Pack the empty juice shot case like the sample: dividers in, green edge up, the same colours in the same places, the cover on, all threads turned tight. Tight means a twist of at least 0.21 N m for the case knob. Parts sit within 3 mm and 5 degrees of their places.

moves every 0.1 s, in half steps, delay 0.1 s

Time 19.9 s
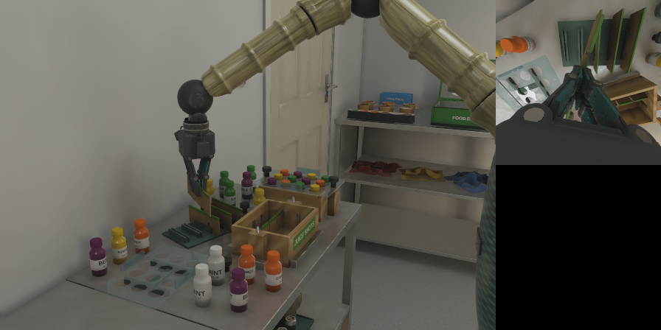C518 R469607541498600499593502538002e573489552

R588486488499540498500
R592488486499538498500e559444483
R592490486499538498500e558448481
R590494487499538498500e555450476
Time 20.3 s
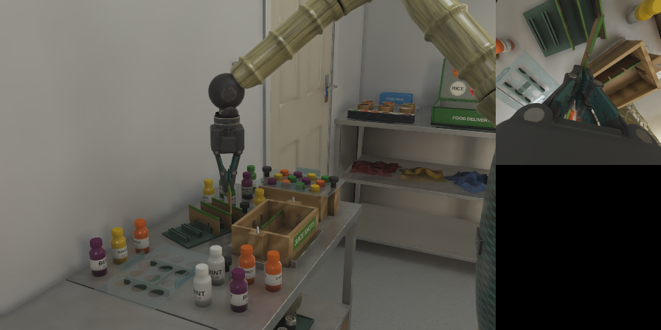C518 R488603538498600499600502509002e586476549

R590496487502538499500e553452472
R592498486502540499500e551452469
R587506486499538498500e542458464
R581516487499536498500e531466464
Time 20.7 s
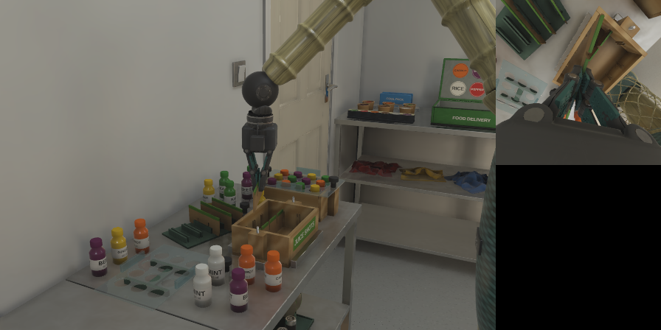C518 R508602535498600500598502480002e598465543

R561534491499534498500
R536544495499528498500
R514540497499516498500
R504526498500506500500
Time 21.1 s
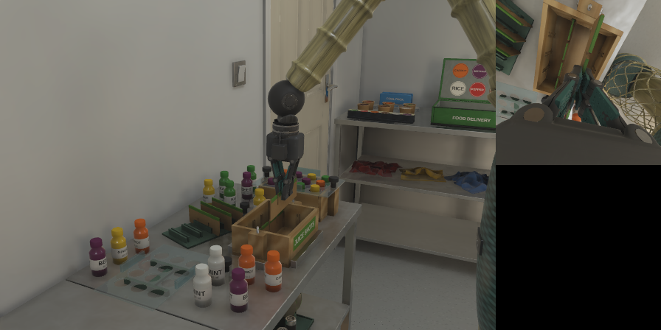C518 R521610533499600499589501455002e599460536

R502512499
hold
hold
hold
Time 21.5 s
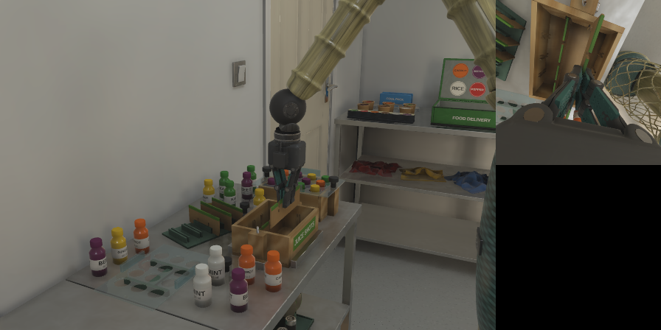C518 R522612533499600499589501454002e597461536

hold
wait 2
R499506498
R497512499
R497522499e481510503
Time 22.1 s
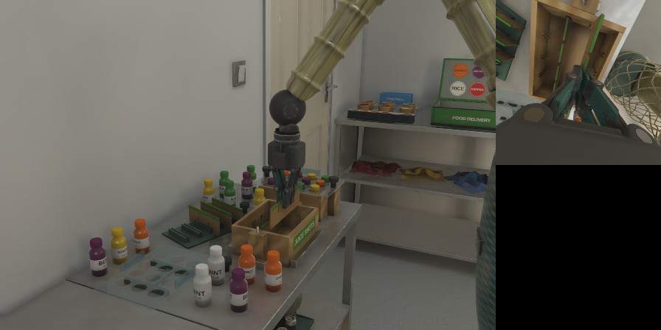C518 R521613533499600499589501454002e597461536

R499528498e478512505
R502526499e480512501
R500518500e487508500
R501508497e493504499
